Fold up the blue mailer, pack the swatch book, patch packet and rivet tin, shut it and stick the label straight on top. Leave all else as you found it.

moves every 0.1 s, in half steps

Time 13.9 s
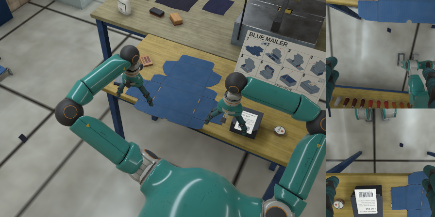C550 R556740430500600501410500543126t500425646i512574647m488574647e621698398 L465745470500600499590499457126t500575645i512426647m488426647e416701416

hold
Lt500502499i500498499m500498499
Lt500510494i500490495m500490495
Lt500519488i500480489m500480489
Lt500523483i500476484m500476484
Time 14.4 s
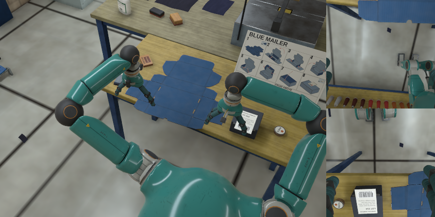C550 R556740430500600501410500543126t500425646i512574647m488574647e621698398 L465745470500600499590499457126t500584640i512417642m488417642e416701416

Lt500518485i500481486m500481486
hold
hold
hold
hold
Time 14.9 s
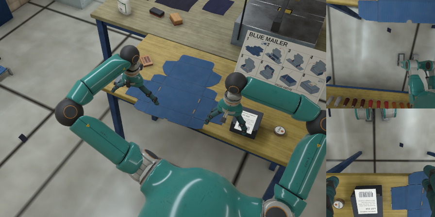C550 R556740430500600501410500543126t500425646i512574647m488574647e621698398 L465745470500600499590499457126t500602626i512400630m488400630e416701416

Rt500498499i500503499m500503499
Rt500490494i500510495m500510495
Rt500481487i500520488m500520488
Rt500477483i500524484m500524484
Rt500481485i500520486m500520486
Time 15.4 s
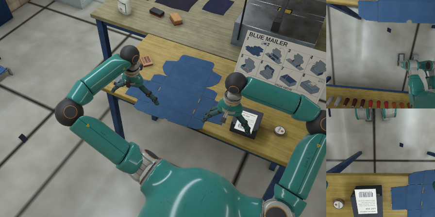C550 R556740430500600501410500543126t500408635i512591637m488591637e621698398 L465745470500600499590499457126t500602626i512400630m488400630e416701416

Rt500490491
Rt500496496
hold
hold
B500501500
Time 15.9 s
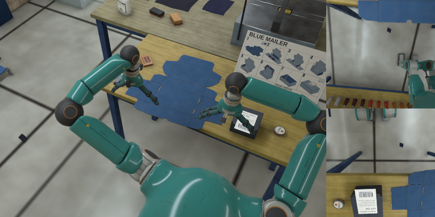C550 R556740430500600501410500543126t500398626i512602629m488602629e621698398 L465745470500600499590499457126t500602626i512400630m488400630e416701416

B499504499
B498507499
B498511498
B497514498
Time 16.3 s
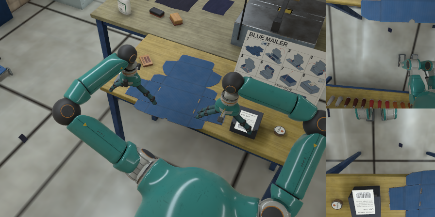C550 R553740430500600501410499543126t500398626i512602629m488602629e618698398 L462745471500600499590500456126t500602626i512400630m488400630e413701417

B496518497
B495521496
B495524496
B495526496
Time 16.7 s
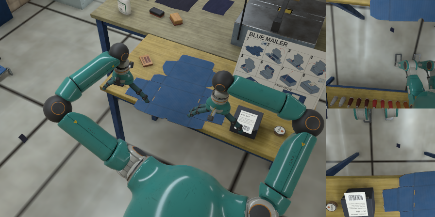C550 R544740432500600501410499544126t500398626i512602629m488602629e610698399 L454745473500600499589500455126t500602626i512400630m488400630e405701420

B494529495
B493531495
B493533494
B493535494
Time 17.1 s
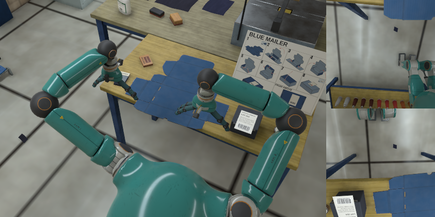C550 R531740435500600501411500546126t500398626i512602629m488602629e597698401 L442745478500600499589500454126t500602626i512400630m488400630e393701425

B492537494
B492537494
B492538494
B492538493
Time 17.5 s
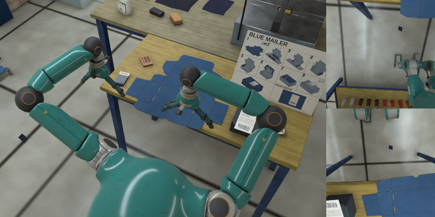C550 R517740439500600501412500548126t500398626i512602629m488602629e582698404 L428745483500600499588500452126t500602626i512400630m488400630e378701431

B492538493
B492538494
B492537494
B492536494
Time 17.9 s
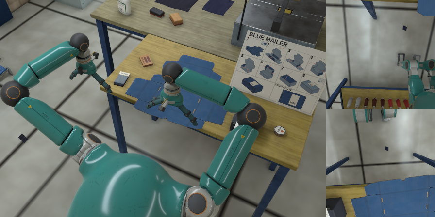C550 R502740443500600501413500549126t500398626i512602629m488602629e566698406 L414745489500600499587499450126t500602626i512400630m488400630e363701438

B492535494
B493534494
B493532494
B494530495
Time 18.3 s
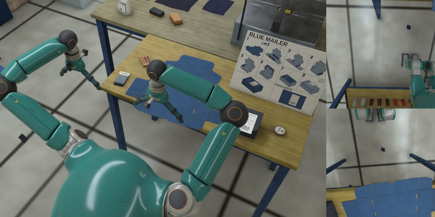C550 R489740447500600501414500551126t500398626i512602629m488602629e553698409 L402745495500600499586499449126t500602626i512400630m488400630e350701444

B494527496
B495524496
B496521496
B496518497
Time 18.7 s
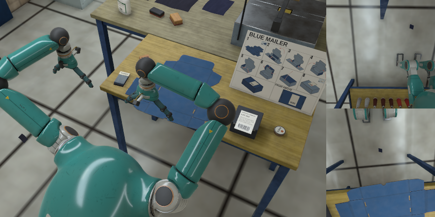C550 R480740450500600501415500552126t500398626i512602629m488602629e543698411 L394745498500600499585499448126t500602626i512400630m488400630e341701449

B496515498
B497511498
B499508499
B500504499
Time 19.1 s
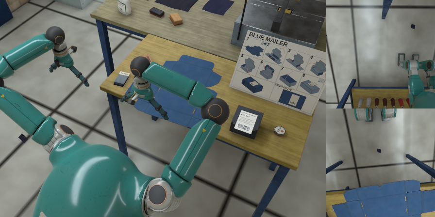C550 R476740451500600501415500552126t500398626i512602629m488602629e538698412 L390745500500600499585499448126t500602626i512400630m488400630e336701451

hold
hold
hold
hold
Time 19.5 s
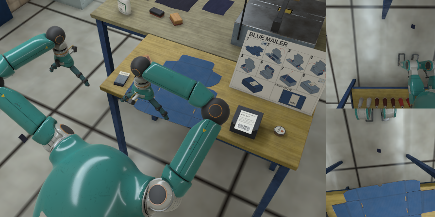C550 R476740451500600501415500552126t500398626i512602629m488602629e538698412 L391745500500600499585499447126t500602626i512400630m488400630e336701452

hold
R512514523502498498500 L514514488490490498500t500493507i500506504m500506504
R526530545505498497500 L531528473480478496500t500490509i500506503m500506503
R539544568507498497500 L548544462470466497500t500495504i500506503m500506503
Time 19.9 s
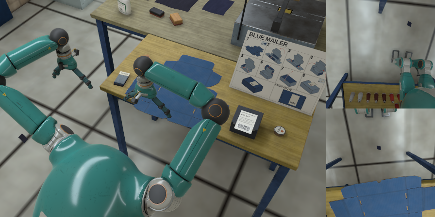C550 R479743456501600502414500552126t500398626i512602629m488602629e538701414 L394748497502600492589495455126t500597631i512404633m488404633e337701454

R545550579511496496500e509532516 L557554453464458496500t500495504i500505503m500505503
R550554586511496494500e507534518 L563560446461454493500t500496503i500501501m500501501
R549554588511496494500e505536519 L563558446461452493500t500492506i500504503m500504503
R549556588511496494500e502538521 L563558446461452493500t500498501i500502501m500502501
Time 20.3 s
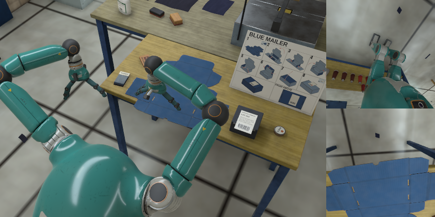C550 R490755474504599509413499549126t500398626i512602629m488602629e540708418 L407760485512593466598484490126t500591635i512408635m488408635e340703460

R550556586511494494500e498534520 L563560446461454493500t500495503i500506503m500506503
R550556586513494494500e496536522 L561560446459454493500t500503498i500501500m500501500
R549554588513496494500e491538525 L561560446459452493500i500499499m500499499
R547554588511496496500e488538524 L561560446461454493500
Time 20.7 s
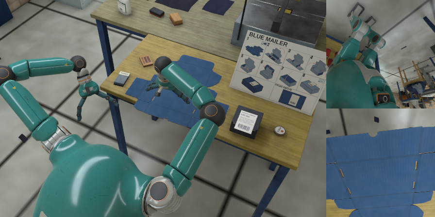C550 R501767493508598517411499546126t500398626i512602629m488602629e538717423 L421772473531579447594483530126t500590636i512411636m488411636e340708466

R549554588511496496500e483538525 L561562444461454493500
R550554586513496494500 L561562444463454493500i500499500m500499500
R546552583513496494500 L559558446463454493500
R538546572511496494500 L547548454469462494500
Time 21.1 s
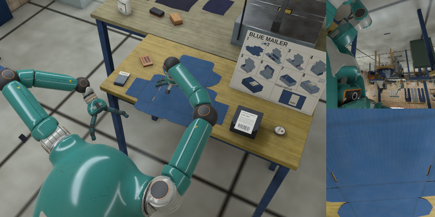C550 R513780514511596525410499543126t500398626i512602629m488602629e534726430 L436786458556558441574496567126t500592635i512409636m488409636e339718472

R529532556509496496500 L534538468478472496500
R517516531 L519520483489484496500
L507506493
hold
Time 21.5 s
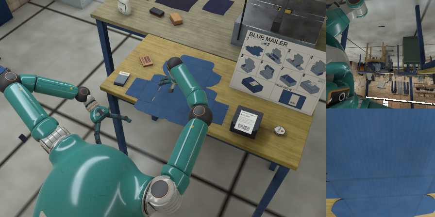C550 R516783520512595528409499542126t500398626i512602629m488602629e530730433 L439789455563553443567500574126t500592635i512409636m488409636e338724474

hold
R498514500498500502500 L512518492
R498528500496500501500 L524540482
R498542500493500503500 L538558472500498502500
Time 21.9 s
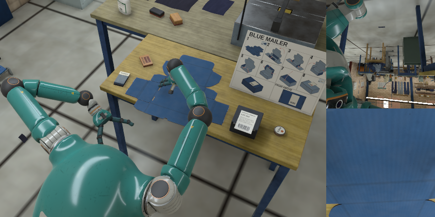C550 R515787520511596526409499542126t500398626i512602629m488602629e529732433 L443795452563553443567500574126t500592635i512409636m488409636e337734477

R500544500493500503500 L545566465
R500538500 L543560467
R500528500 L531546475502500500500
R500518498e502504500 L517524487
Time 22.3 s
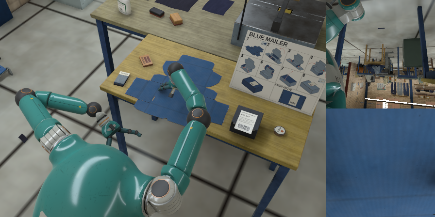C550 R516794520510596525409498542126t500398626i512604628m488602629e529737434 L451806445563553443567500574126t500592635i512409636m488409636e341757482

R499516496498502500500 L505508497
R491516484492502501500i500498501
R479516468487504502500i500498502 L500500502
R470514452483506505500
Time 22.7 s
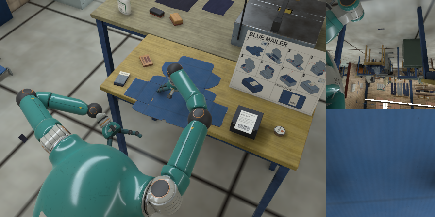C550 R513794516508598520410498544126t500398625i512604627m488602629e530736434 L451807445563553443567500574126t500592635i512409636m488409636e342758483

R466514443479508506500i500497502
R462514438478508508500e509494497
R462514440480508509500i500495503
R469514446481506507500i500496503
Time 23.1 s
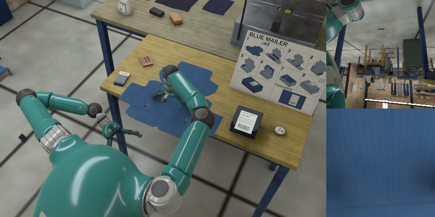C550 R505795504502600506413498550126t500397625i512602628m488603628e532734432 L451807446563553443567500574126t500592635i512409636m488409636e342758483

R477514457483504505500
R487514473t500501501
R494514487494500499500
R497514493m500499501
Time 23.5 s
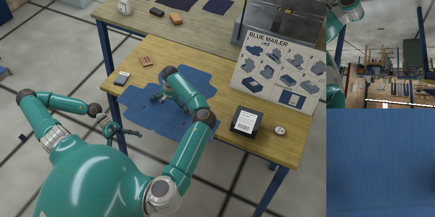C550 R503795500499600501414499551126t500397625i512602628m488603628e534735431 L451807446563553443567500574126t500592635i512409636m488409636e342758483

Rt500502501
Rm500498501 L504500503
R499518496 L515502507
R497522495 L530504514
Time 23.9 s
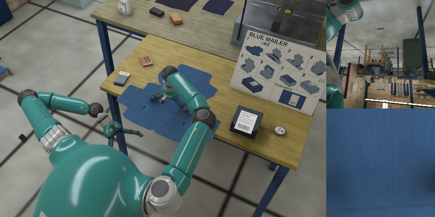C550 R503795500499600501414499551126t500398625i512602628m488602628e533735431 L453807446563553443567500574126t500592635i512409636m488409636e343759483

R499526496m500499501 L543504522
R499528496 L550498525500502500500
R499530496 L537476519
Rm500498502 L520452512
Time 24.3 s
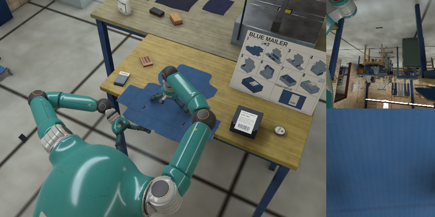C550 R503795500499600501414499551126t500398625i512603628m488603628e533735431 L462804450562553442568500573126t500592635i512409636m488409636e351766488

Rm500497502 L509436508
Ri500496503 L506432509
L513434521
Rm500497502 L518440534
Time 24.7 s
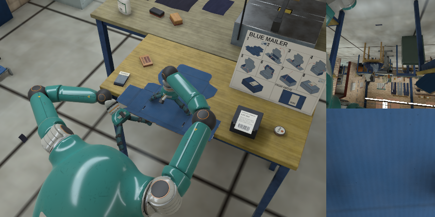C550 R503795500499600501414499551126t500398625i512603628m488603628e534735431 L464790453562553442568501573126t500590636i512409636m488409636e352760490

L523450543
L528458550
Rt500502501 L532472557t500504497
Ri500496503 L534488561t500505496
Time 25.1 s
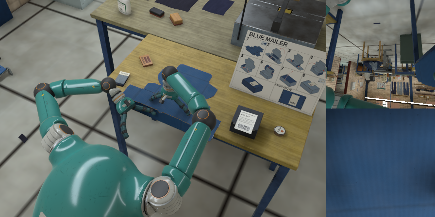C550 R503795500499600502414499551126t500398625i512603628m488603628e534735431 L470783463562553442568500573126t500587638i512409636m488409636e358760493

L529504554t500507495
Rm500497502 L523516543t500509494
L516518533500498500500t500509494
L512516524t500509494
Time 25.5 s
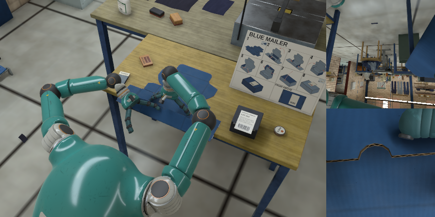C550 R503795500499600502414499551126t500398625i512603628m488603628e534735431 L474784470562553442569499573126t500587637i512409636m488409636e364763495

L507514518t500509494
Lt500511493
Lt500513492
L503508509
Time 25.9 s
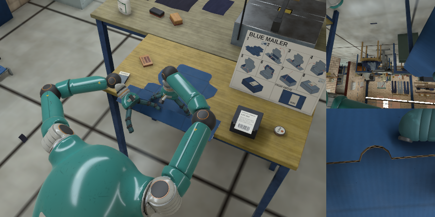C550 R503795500499600502414499551126t500398625i512603628m488603628e533735431 L474784471562553442569498573126t500586637i512409636m488409636e364763495

L499500504497496506500t500514491
R497528495t500501501i500495503 L494490497497496508500t500514490
R497524495 L486476489496494509500t500513491
R499518496 L479462484496492511500
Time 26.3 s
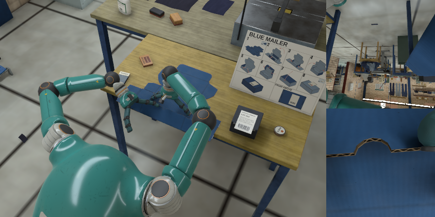C550 R503795500499600501414498551126t500397625i512601629m488602629e534735431 L472780468562555444567502575126t500600629i512409636m488409636e363760495

R499508496t500502502 L480442488495488515500t500503498
R501500496i500497502 L484428499495482517500t500498501
R501490496 L487436504493484515500t500492506
R501482496i500500501 L491452504494488511500t500491506
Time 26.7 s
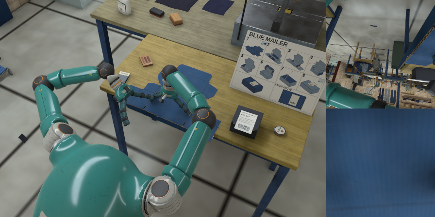C550 R503793499499600500414499551126t500399627i512599631m488600630e533734432 L468768468561560448558511581126t500598630i512409636m488409636e360749495

R500484498t500499499i500501499m500501499 L495474503497492506500
R500494500i500503498m500503498 L498494502500498502500
L500502500
hold
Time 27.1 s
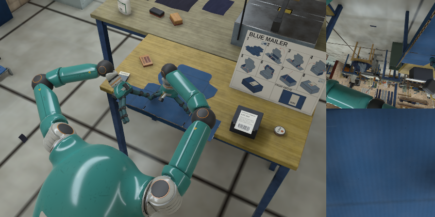C550 R503791499500600500414500551126t500398626i512602629m488602629e533733432 L468764469561561449555514582126t500592634i512409636m488409636e360747495

Ri500501499
hold
R500494500t500508508i500491506m500490506 L498502514498498502500t500493505i500509506m500509506
R500484500500502500500t500512510i500487508m500487508 L495504540491492504500t500489508i500512508m500512508
R503482492500508500500t500512510i500487508m500487508 L490508565484486507500t500489508i500512508m500512508e494498497
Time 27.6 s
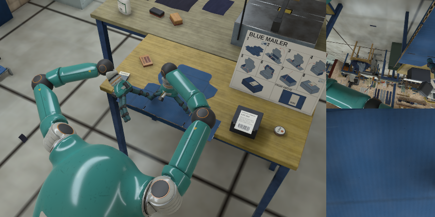C550 R503790499500600500414500551126t500401629i512598632m488597632e533732432 L468765471561561449554515583126t500589636i512413639m488413639e359747495

R505488483500520500500t500514510i500489507m500488508e519484487 L485510585480482511500t500489507i500511507m500511507e494498497
R507494475502528500500t500506504i500494504m500494504e526484482 L485508597477480512500t500489505i500511504m500511504
R507496473502530502500t500506504i500495503m500495503e528486481 L484510599477480512500t500490503i500512502m500512502
R509500473500530502500i500495503m500496503e526492482 L484514599477480512500t500492501i500511501m500511501
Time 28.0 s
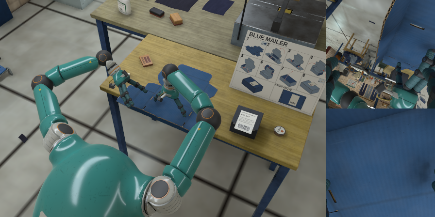C550 R504788494500600501425499566126t500415639i512585640m488585640e538729428 L464767493564557448538535586126t500573645i512430647m488430647e360748495

R509496475500530502500t500505503i500497502m500497502 L486512601477480512500i500512500m500512500
R507498473500530502500t500501501 L488512599477480512500t500496500i500512500m500512500
R507498473502530502500t500505502i500497501m500496501 L489512598480480511500t500491500i500511500m500511500
R506502479506524499500t500512505i500492504m500491504 L497522595484482509500t500490500i500511500m500511500
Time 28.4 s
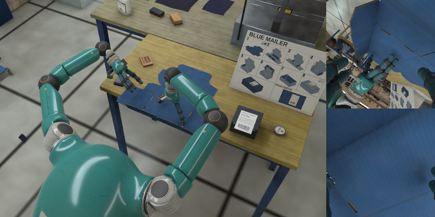C550 R506787488499600502442498582126t500419642i512582642m488581642e543728424 L462769515566554449522552583105t500566646i512444647m488444647e366751498

R502510486514514499500t500501500i500500501m500500501 L512534592488488508500t500490500i500511500m500511500
R501516492521504498500t500503501i500498501m500499501 L524546582493494505500t500492500i500511500m500511500
R501518494523500496500t500492497i500503499m500504499 L533554567498496502500t500492500i500512500m500512500
R499516496521498498500t500494497i500502499m500502499 L526550545t500491500i500505500m500505500
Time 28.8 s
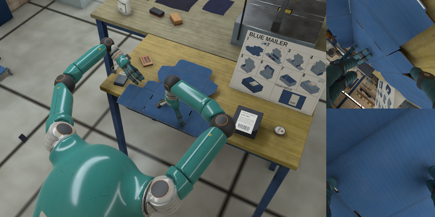C550 R506790487502599516447488584126t500423644i512579643m488579643e549728419 L466778533568553449515558580080t500554646i512457647m488457647e384755502

R498514498516498499500t500493497 L514540523t500490500i500505500m500505500
R500514498511498498500t500495497m500502499 L503522507t500490500i500503500m500503500
Rt500495498 Lt500490500i500503500
Rt500496498m500502499 L500502502t500500499i500503500m500503500
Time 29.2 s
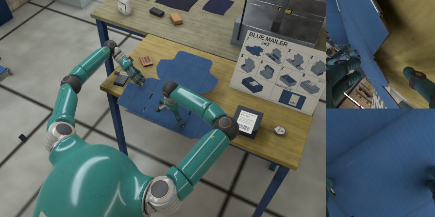C550 R505790486503597524446481582126t500418641i512581643m488581643e551728416 L467784535568554450515557581064t500542646i512462647m488462647e388757502

R504512499500500502500t500496498 L502502500t500492499i500509499m500509499
Lt500498500i500502500m500502500
Lt500489499i500506499m500506499
Lt500499500i500496500m500496500
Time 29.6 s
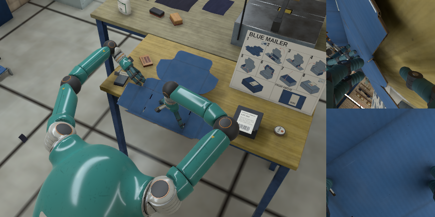C550 R505790486503597524446481582126t500418641i512581643m488582642e552728416 L468784535568554450515557581053t500537645i512467646m488467646e388757502

Lt500501500
L502500502
hold
hold
